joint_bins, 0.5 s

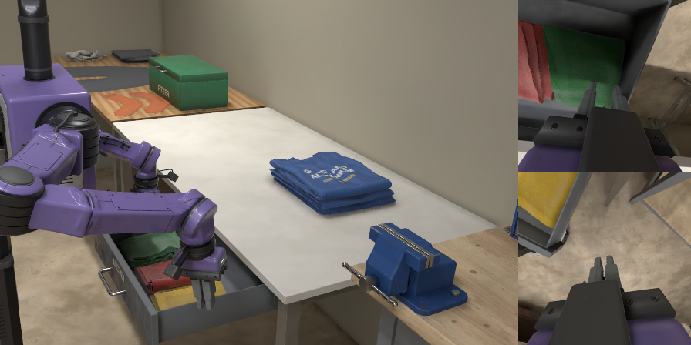R joints 86 127 73 136 -82 -79 -12, 269 -466 851, 14 1 -99, 70 -71 9, 9. L joints 34 39 110 123 -96 -118 -66, 325 89 757, 0 0 -100, 0 100 0, 31. Torso joints 735. Base. Camera -145 -1397 1546, 46 81 -37, 88 -47 5

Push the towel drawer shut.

128 128 128 128 128 128 128 26 144 134 130 145 155 112 154 107 128 128 128 128
